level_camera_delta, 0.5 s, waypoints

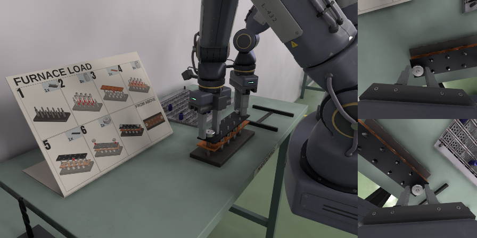R 202 328 856, 0 100 0, -21 0 98, 38. L 81 329 688, 0 100 0, 80 0 61, 38. Base. Camera 418, 0 39 92, 100 1 0

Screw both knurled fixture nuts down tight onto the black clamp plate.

R500500500500433500500 L500501500500436500500 B500500500
